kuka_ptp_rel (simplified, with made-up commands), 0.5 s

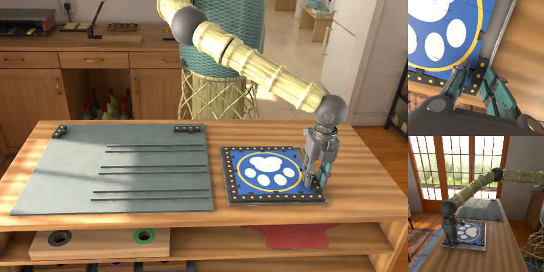R joints 96 -8 64 60 -71 -71 58, 818 278 44, 1 0 -100, -9 100 -1, 33. Torso joints 682. Base. Camera 1680 -42 725, -85 -2 -53, -3 100 2

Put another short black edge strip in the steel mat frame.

PTP_REL {A1 -0.22, A2 0.01, A3 -0.28, A4 -0.02, A5 -0.01, A6 0.32, A7 -0.05}
GRIP(24.3)
